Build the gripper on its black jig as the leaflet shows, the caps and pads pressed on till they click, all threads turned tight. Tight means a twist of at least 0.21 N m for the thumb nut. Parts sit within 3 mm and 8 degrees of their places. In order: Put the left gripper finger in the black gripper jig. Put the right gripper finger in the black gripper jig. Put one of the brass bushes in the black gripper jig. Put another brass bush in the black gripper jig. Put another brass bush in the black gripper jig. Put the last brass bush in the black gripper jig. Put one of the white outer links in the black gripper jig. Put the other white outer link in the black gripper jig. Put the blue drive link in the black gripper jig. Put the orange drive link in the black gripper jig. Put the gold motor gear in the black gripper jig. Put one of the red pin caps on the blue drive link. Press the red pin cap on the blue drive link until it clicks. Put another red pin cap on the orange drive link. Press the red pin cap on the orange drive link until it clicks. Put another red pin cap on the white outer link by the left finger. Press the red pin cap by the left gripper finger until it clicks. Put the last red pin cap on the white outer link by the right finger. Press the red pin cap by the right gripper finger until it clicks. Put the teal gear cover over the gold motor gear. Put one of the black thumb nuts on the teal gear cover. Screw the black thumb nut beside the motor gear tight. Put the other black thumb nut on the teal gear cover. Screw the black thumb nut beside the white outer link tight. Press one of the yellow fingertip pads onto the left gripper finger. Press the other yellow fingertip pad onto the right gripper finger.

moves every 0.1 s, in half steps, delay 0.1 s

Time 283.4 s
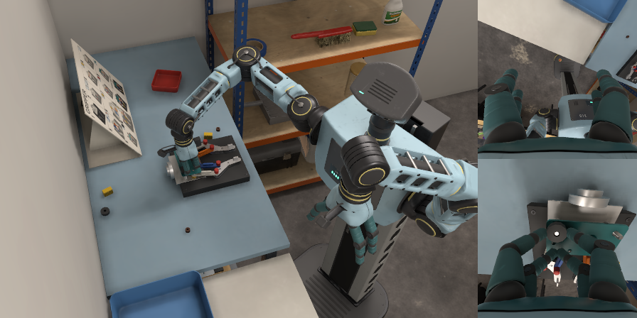C549 R466821516508600503460500592023t519479631i519519631m481505631r481494631e514751569 L557709383500600500435500576112t519566631i519434631m481434631r481566631e622692399

R504500500500498500500t499523490i500466481m500469477r500530478
Ri500466481
R504500500
hold
hold
R505500497500518500500
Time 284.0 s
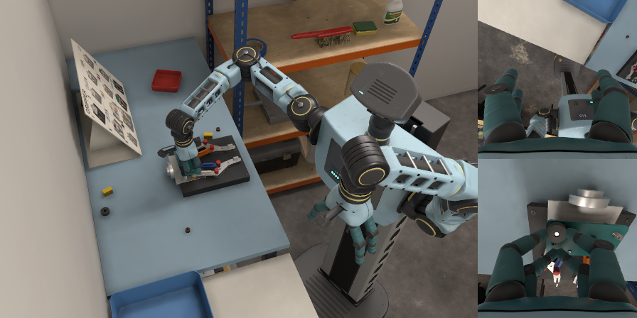C549 R466821516508600504459500591022t518480630i519518631m481504631r481495630e514751569 L557709383500600500435500576112t519566631i519434631m481434631r481566631e622692399

R506500494500536500500
R507500492500558500500
R506500490500570500500
R505500488500578500500
R504500486500580500500
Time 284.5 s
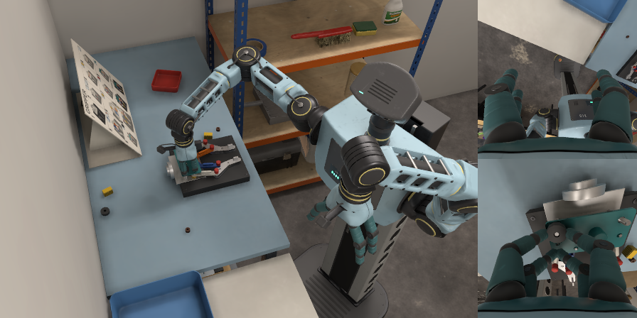C549 R466821514508600501494500600021t518480630i519518631m481504631r481495630e514751568 L557709383500600500435500576112t519566631i519434631m481434631r481566631e622692399

R502500487500582500500
R499500487500582500500
R499500487500582500500
R498500488500582500500
R496500489498582501500t501522491i499465481
